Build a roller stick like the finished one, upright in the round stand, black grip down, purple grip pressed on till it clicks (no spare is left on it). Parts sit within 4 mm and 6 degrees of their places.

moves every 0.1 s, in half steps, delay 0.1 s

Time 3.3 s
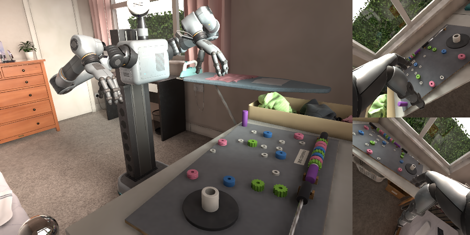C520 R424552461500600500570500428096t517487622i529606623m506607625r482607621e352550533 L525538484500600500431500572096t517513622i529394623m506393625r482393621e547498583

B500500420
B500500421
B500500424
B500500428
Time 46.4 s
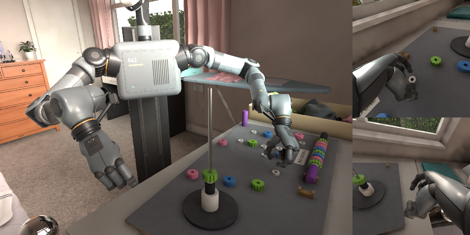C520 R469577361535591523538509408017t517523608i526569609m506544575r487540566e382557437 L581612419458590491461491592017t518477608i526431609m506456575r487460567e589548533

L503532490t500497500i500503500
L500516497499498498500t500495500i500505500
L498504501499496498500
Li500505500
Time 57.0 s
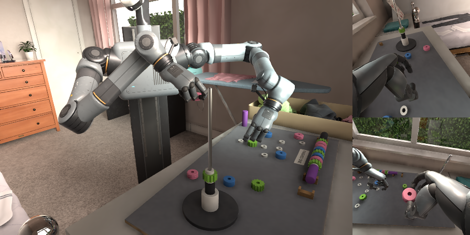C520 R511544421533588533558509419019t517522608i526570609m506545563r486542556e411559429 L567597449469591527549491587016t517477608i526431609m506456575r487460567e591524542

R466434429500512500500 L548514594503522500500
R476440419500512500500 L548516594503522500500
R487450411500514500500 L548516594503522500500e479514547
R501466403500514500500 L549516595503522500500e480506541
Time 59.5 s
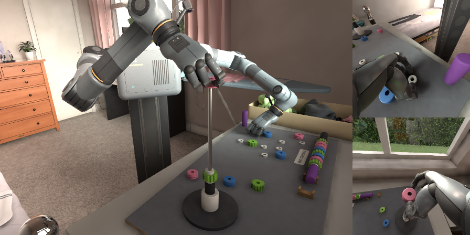C520 R518528379541587527538510408019t517522608i526570609m506545563r486542556e424540421 L591618504484590539583491555011t517474608i526434609m506456575r487460567e579537564

R498524501 L501500502500496500500t500498500i499505500
R498540501 L501500502500496500500i499505500e500494503
R500556500 Lt500501499i500501499e500494503
R500574500 L500500500500498500500t501498498i500503497m500500498r500500498
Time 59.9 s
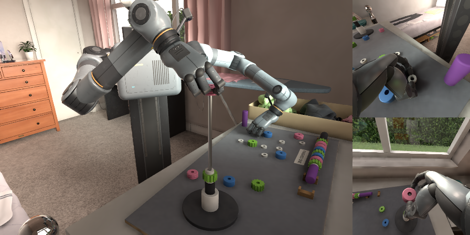C520 R518535379541587527538510408019t517522608i526570609m506545563r486542556e422545423 L591618504483591539582491557008t517472608i525438610m506456575r487460567e579536564

R500588500 L500500500498496501500t501495497i500505496m500500497r500500497
R498596501 Lt501495498i500504498
R498596501 L500498500500496500500t500494498i499507498m500500497r500500497
R498596501 L500488500t500496499i499505499m500500497r500500497
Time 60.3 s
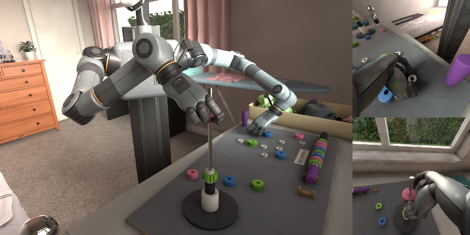C520 R518554379541587527539510408019t517522608i526570609m506545563r486542556e418556428 L591618504482591538580492559008t517472607i525438609m506456572r487460564e578537565

R498596501e480540524 L500476500t500498499i500504499m500500497
R500596503e482536523 L498462501m500500497r500500497
R498592501 L497454500m500500497r500499498
R498568501 L500468500
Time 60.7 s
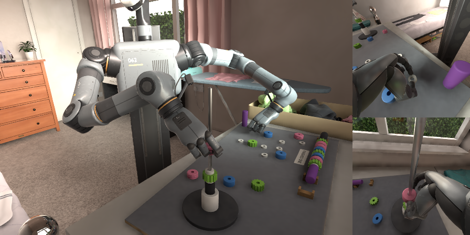C520 R518576379541587527539510408019t517522608i526570609m506545563r486542556e414565433 L591612504482591537580491560008t517472608i525438610m506456568r487460561e577534567

R500538500t501505499i499495499 Lr500499499
R503516500t501502500i500498500 Lr500499499
R500504500498498501500t500499500i500501500
Rt500498500
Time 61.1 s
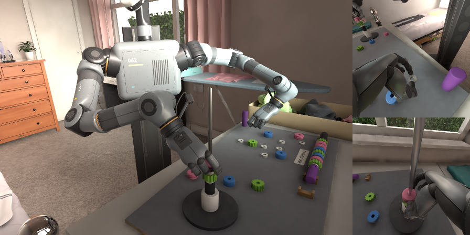C520 R518584379541587527539510408019t517522608i526571609m506545563r486542556e414567434 L591609504482591537580492560008t517472608i525438610m506456567r487458559e577534567

Rt500498499i500502499
Rt500497500i500502500
Rt500494500i500506500m500500502r500499502
Rm500499506r500499505
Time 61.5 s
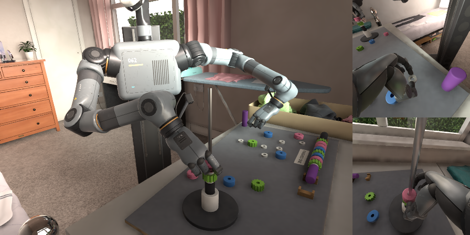C520 R518583379540588527539510409024t517519608i526573609m506545563r486542556e414567434 L591609504482591538580492560008t517472608i525438610m506456567r487458559e577534567

Rt500497500m500498507r500499505
R497500500m500499508r500499505 L498498497
R487498492m500500506r500499505 L492492486500498500500
R475496489r500499505 L485484469500494500500
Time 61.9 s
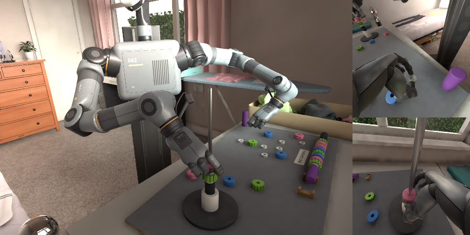C520 R517583379540588527539510409029t517515608i527578609m506543571r487541562e413567434 L591609504481591538580492560008t517472608i525438610m506456567r487458559e578534567

R453490499 L473474443500488500500e513494483
R440484519m500500501r500500502 L463464421500484500500e516492478
R449480552 L456458411500482500500e518492474
R468480582 L455458410500480500500t501497499i500504498
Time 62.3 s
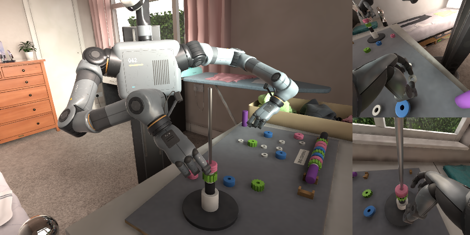C520 R507581380540588526539509408029t517515608i527578609m506544574r487540566e403569437 L584603490478591536574491567008t517472608i525438610m506456567r487458559e581532562

R480488596 L457458410498480501500i500505497m500499499r500500499
R484500598 L459458409498482501500t501496498i500506497m500499498
R492520595501500502500 L458458407498482501500t500495498r500499498e524484455
R497542588 L455458407497480500500t500494498i499507497m500500498e524474448
